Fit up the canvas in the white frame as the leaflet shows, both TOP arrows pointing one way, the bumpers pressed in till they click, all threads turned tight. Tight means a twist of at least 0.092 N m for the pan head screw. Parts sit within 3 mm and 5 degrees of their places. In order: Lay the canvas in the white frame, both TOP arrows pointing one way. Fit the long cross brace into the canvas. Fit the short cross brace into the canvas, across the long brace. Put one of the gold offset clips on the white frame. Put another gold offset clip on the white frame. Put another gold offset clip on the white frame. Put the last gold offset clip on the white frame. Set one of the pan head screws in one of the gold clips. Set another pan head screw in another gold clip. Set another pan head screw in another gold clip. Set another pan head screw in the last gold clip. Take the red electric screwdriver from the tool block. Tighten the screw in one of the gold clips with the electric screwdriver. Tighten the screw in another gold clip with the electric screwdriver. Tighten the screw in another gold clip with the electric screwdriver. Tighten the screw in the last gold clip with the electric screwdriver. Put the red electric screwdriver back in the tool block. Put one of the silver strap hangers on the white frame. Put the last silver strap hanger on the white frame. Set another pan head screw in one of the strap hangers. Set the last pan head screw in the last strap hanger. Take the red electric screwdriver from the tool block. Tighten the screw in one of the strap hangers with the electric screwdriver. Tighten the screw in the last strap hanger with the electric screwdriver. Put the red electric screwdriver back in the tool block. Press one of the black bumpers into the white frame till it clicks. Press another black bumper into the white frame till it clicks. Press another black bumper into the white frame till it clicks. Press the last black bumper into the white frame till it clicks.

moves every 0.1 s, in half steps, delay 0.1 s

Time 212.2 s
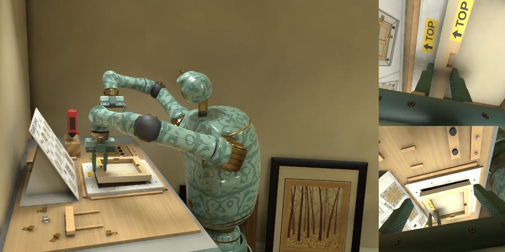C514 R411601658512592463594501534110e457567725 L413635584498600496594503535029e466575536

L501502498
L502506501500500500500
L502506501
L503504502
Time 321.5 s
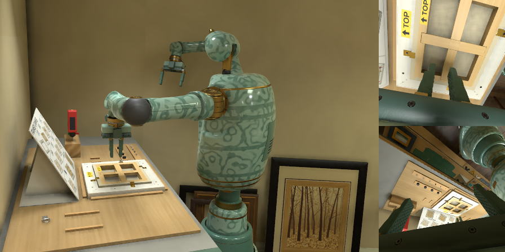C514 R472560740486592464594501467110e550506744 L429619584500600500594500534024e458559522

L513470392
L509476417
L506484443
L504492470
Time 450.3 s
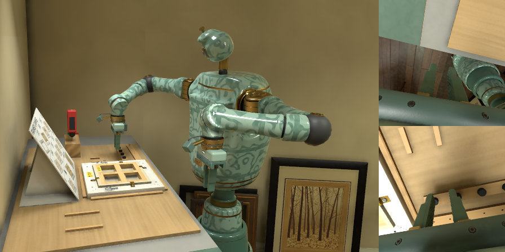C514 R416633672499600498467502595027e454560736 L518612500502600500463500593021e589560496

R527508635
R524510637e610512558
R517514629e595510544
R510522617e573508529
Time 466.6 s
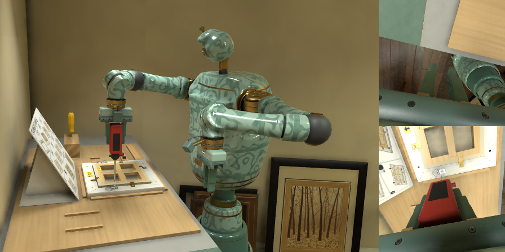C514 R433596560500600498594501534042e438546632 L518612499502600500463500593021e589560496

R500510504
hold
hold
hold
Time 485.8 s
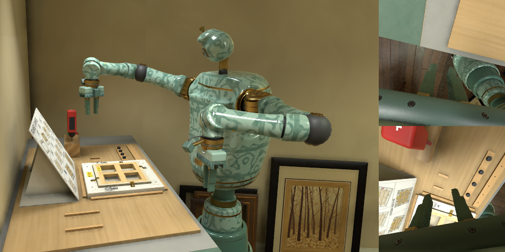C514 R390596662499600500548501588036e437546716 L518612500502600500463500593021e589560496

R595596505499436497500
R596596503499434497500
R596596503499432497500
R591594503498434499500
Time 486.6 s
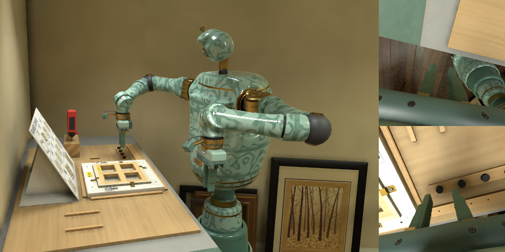C514 R422630663499600500469500595036e446558728 L518612500502600500463500593021e589560496

R512522500e498500499
R504508500e498494499
hold
hold
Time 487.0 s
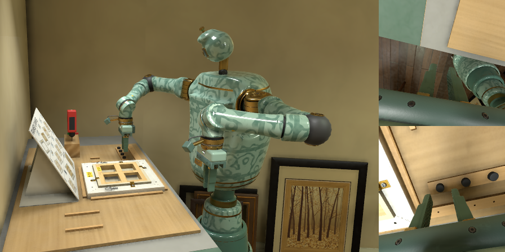C514 R424634663499600499467501594036e446558728 L518612500502600500463500593021e589560496

R499520497
R499542495
R500544496
R501532498498500499500
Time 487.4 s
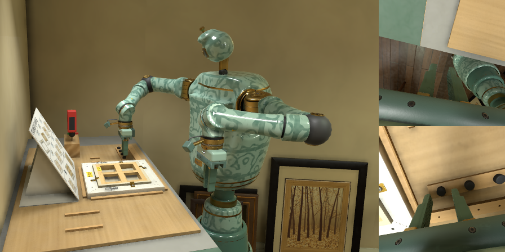C514 R424640662500600499467501595036e444559727 L518612500502600500463500593021e589560496

R500516500
hold
hold
R502498501500500500464
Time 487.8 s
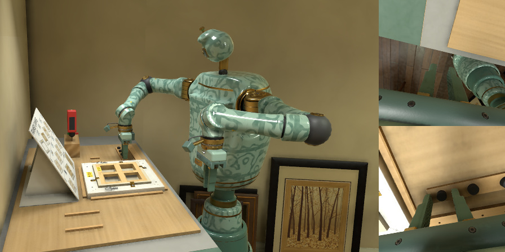C514 R424643662500600499468501595036e444561726 L518612500502600500463500593021e589560496

hold
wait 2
R500498500
R500488500
R501478498
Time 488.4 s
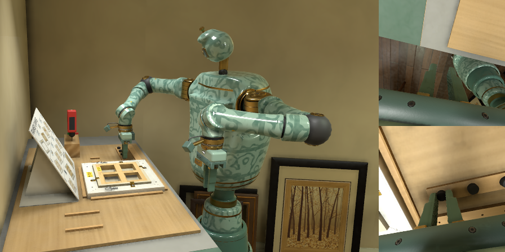C514 R424643662500600499468501595015e444560726 L518612500502600500463500593021e589560496

R510474492
R522476483
R542476464
R560476445
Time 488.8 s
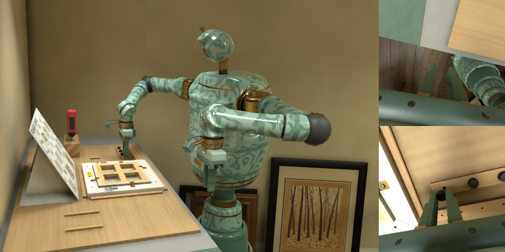C514 R426638660500600498467501595015e444560726 L518612500502600500463500593021e589560496

R576478434
R581478429e456492430
R578480435e457492428
R568486445e464496432
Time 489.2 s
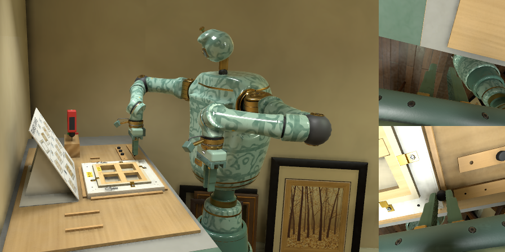C514 R441633647500600499468501595015e436558716 L518612500502600500463500593021e589560496

R547498460
R526508476
R512508491
R504502498
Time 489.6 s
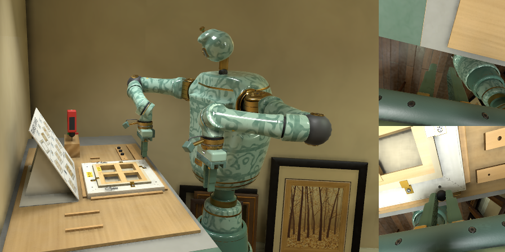C514 R451633638500600499467501595015e430559704 L518612499502600500463500593021e589560496

hold
hold
R496514500
R492528498
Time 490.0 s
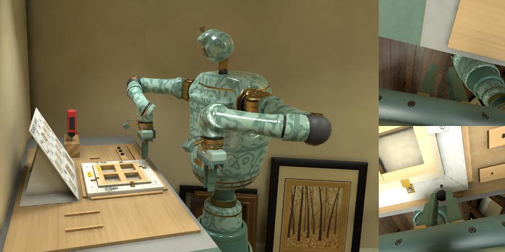C514 R451633637500600499467501595015e430559704 L518612500502600500463500593021e589560496

R494530499
R496520500
hold
R502502501
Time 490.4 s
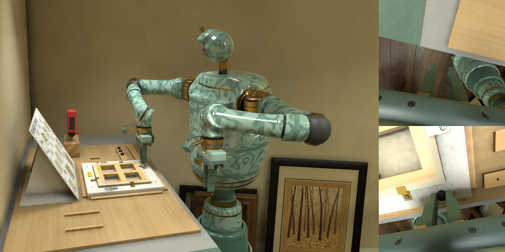C514 R450639637500600499467501595015e430562703 L518612500502600500463500593021e589560496

hold
hold
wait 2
R500506500
R500514500
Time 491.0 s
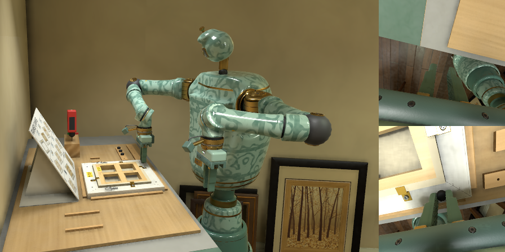C514 R450639637500600499467501595015e430562703 L518612500502600500463500593021e589560496

R502518501
R502522501
R502522501
hold
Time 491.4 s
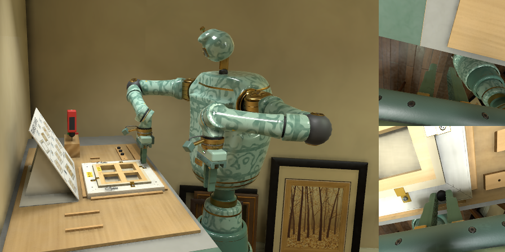C514 R450640637499600499468501595016e430563703 L518612500502600500464500593021e589560496

R502506501
R502498501
R502496501
hold
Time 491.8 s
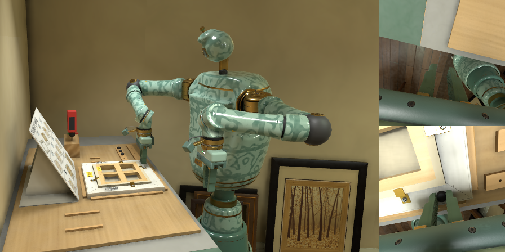C514 R450640637500600499467501595016e430563703 L518613500502600500463500593021e589560496

hold
hold
hold
hold
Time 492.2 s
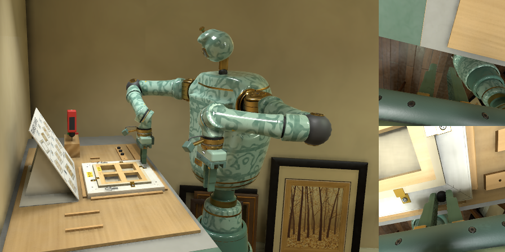C514 R450640637500600499467501595016e430563703 L518612500502600500463500593021e589560496

R500500500502500501514
hold
hold
hold
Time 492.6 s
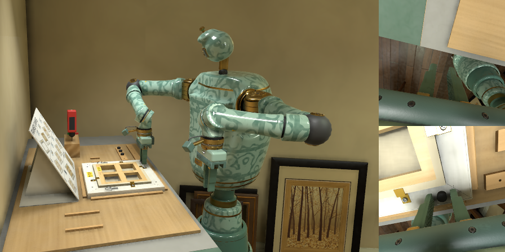C514 R450640637500600499467501595030e430563702 L518612500502600500463500593021e589560496

R499496502
R495486509
R486476520500500500505
R468476539
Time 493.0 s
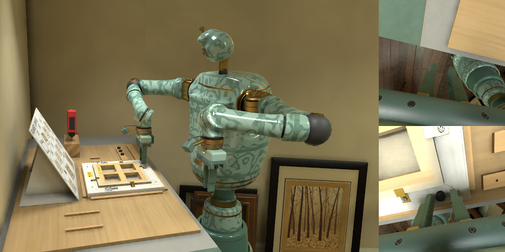C514 R449638638500600499467500595030e430562703 L518612499502600500463500593021e589560496

R451480559
R437486579
R429488588
R425488591
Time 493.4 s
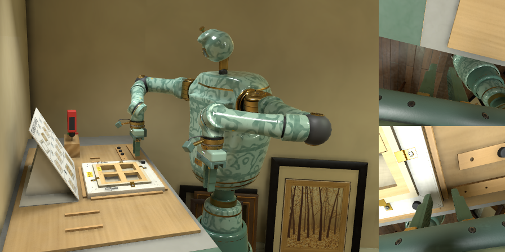C514 R436634654500600499467501595035e442559723 L518612500502600500463500593021e589560496

R427490589
R431492582
R442496570
R461504547
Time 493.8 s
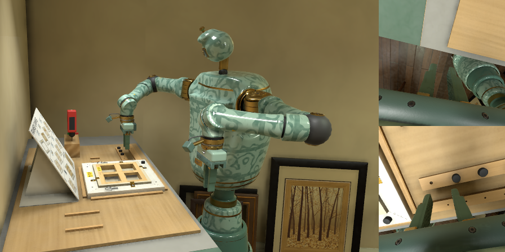C514 R422633671500600498467502594035e453559735 L518612500502600500463500593021e589560496

R479512524
R490510508
hold
R500500500
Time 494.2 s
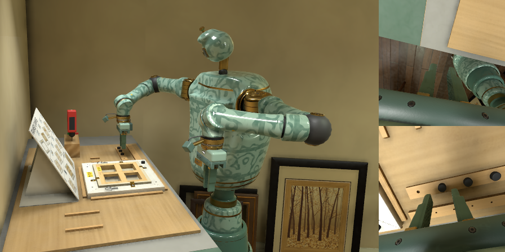C514 R419634675500600499467501595035e454560735 L518612500502600500463500593021e589560496

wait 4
R501500498
hold
hold
R500500500
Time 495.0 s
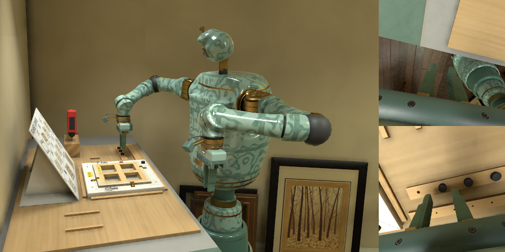C514 R419635674500600499467501595035e453560735 L518612500502600500463500593021e589560496

hold
R499512502
R499532502
R501542503
R499536502
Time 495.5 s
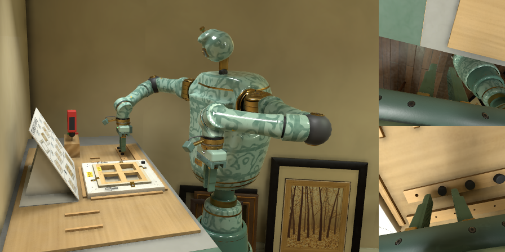C514 R419640675500600499467501595035e452561734 L518612500502600500463500593021e589560496

R499522502
R502510501
R502502501500502500465
hold
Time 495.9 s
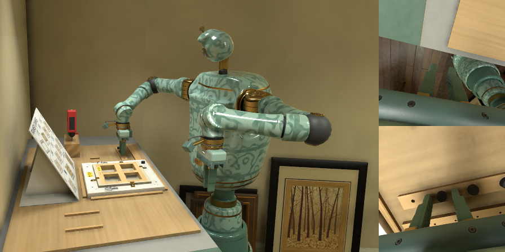C514 R419643675500600499468501595035e451561733 L518612500502600500463500593021e589560496

R500498500
hold
R501492498
R500484500
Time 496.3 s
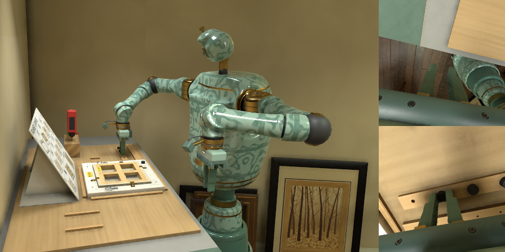C514 R419643675500600499468501595015e451561733 L518612500502600500463500593021e589560496

R497476494
R492476482
R482480459e468488472
R470482433e446484445
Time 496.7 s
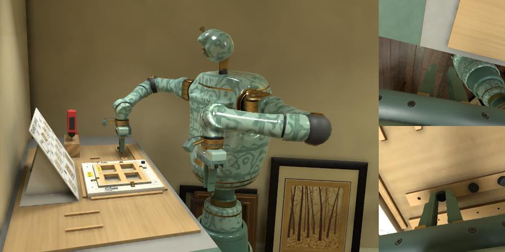C514 R417638671500600499468501595015e449560731 L518612500502600500463500593021e589560496

R460482411e434482424
R456484397e434486412
R453484391e439488406
R454486389e446492398
